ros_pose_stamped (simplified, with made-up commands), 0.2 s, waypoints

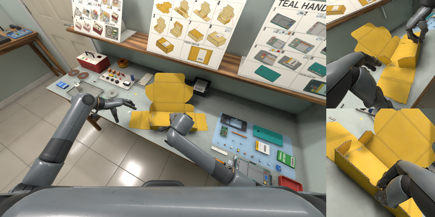R 438 -58 849, -7 -2 -100, 99 7 -8, 0, tips 16 38 123, 24 51 123, 6 50 122, -13 48 120. L 495 213 896, -8 -30 -95, -66 73 -17, 96, tips 17 13 122, 29 -106 123, 6 -106 125, -18 -106 121. Base. Head 0 54. Camera 119 0 1471, 58 0 -81, 0 -100 0
right_pose: {position: {x: 0.4376, y: -0.0576, z: 0.8494}, orientation: {x: -0.683, y: -0.730, z: 0.032, w: 0.021}}
right_gripper: {position: 0.0000}
right_thumb: {thumb_x: 0.0162, thumb_y: 0.0376, thumb_z: 0.1228}
right_index: {index_x: 0.0239, index_y: 0.0513, index_z: 0.1233}
right_middle: {middle_x: 0.0056, middle_y: 0.0501, middle_z: 0.1219}
right_ring: {ring_x: -0.0127, ring_y: 0.0478, ring_z: 0.1198}
left_pose: {position: {x: 0.4954, y: 0.2126, z: 0.8958}, orientation: {x: 0.346, y: -0.925, z: 0.128, w: 0.090}}
left_gripper: {position: 0.0960}
left_thumb: {thumb_x: 0.0171, thumb_y: 0.0128, thumb_z: 0.1219}
left_index: {index_x: 0.0291, index_y: -0.1065, index_z: 0.1232}
left_middle: {middle_x: 0.0056, middle_y: -0.1062, middle_z: 0.1249}
left_ring: {ring_x: -0.0179, ring_y: -0.1063, ring_z: 0.1214}
base: {forward: 0.0000, left: 0.0000, turn_left: 0.000}
head: {pan: 0.000, tilt: 0.949}

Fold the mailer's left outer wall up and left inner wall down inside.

right_pose: {position: {x: 0.4364, y: -0.0582, z: 0.8373}, orientation: {x: -0.682, y: -0.730, z: 0.029, w: 0.036}}
right_thumb: {thumb_x: 0.0226, thumb_y: 0.0750, thumb_z: 0.1025}
right_index: {index_x: 0.0220, index_y: 0.0312, index_z: 0.1126}
right_middle: {middle_x: 0.0056, middle_y: 0.0438, middle_z: 0.1181}
right_ring: {ring_x: -0.0127, ring_y: 0.0453, ring_z: 0.1188}
left_pose: {position: {x: 0.5035, y: 0.2148, z: 0.8929}, orientation: {x: 0.373, y: -0.910, z: 0.152, w: 0.103}}
left_thumb: {thumb_x: 0.0168, thumb_y: 0.0134, thumb_z: 0.1223}
left_index: {index_x: 0.0295, index_y: -0.1070, index_z: 0.1226}
left_middle: {middle_x: 0.0056, middle_y: -0.1068, middle_z: 0.1248}
left_ring: {ring_x: -0.0177, ring_y: -0.1071, ring_z: 0.1210}
